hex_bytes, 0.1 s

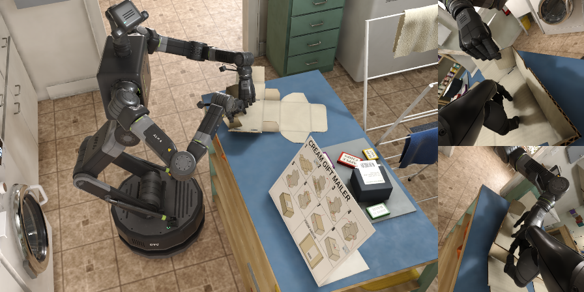R 12 1342 1415, 21 98 -1, 19 -3 98, 0, tips 18 36 106, 20 50 107, 6 45 63, -10 42 57, -22 41 52. L 67 1394 1543, 12 99 -3, 6 2 100, 22, tips 14 -24 124, 15 -77 126, 6 -44 64, -9 -41 58, -21 -41 52. Base. Camera 1412, -3 73 68, 100 4 0

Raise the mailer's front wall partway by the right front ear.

7BE80A82D80183E800FFF8008008008008008008008008008008008008008008008008008008008008008007FA8147FF7FC7EB7FF80080080F806807811800800800800800800
